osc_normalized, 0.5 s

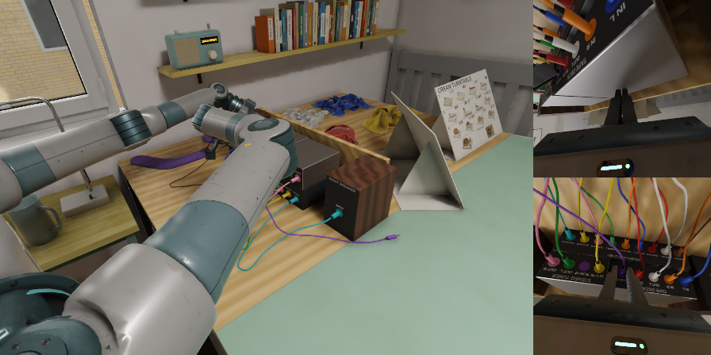R 798 104 130, 64 -22 -73, 33 94 0, 21. L 941 125 175, 44 -70 -56, 85 53 1, 3. Base. Camera 98 -420 595, 69 50 -53, 56 -83 -7

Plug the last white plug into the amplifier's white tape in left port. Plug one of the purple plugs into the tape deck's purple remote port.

[-0.382, 0.045, 0.176, 0.010, 0.023, 0.003, 0.49, -0.098, -0.219, 0.290, 0.059, 0.035, -0.073, 0.90, 0.000, 0.000, 0.000]
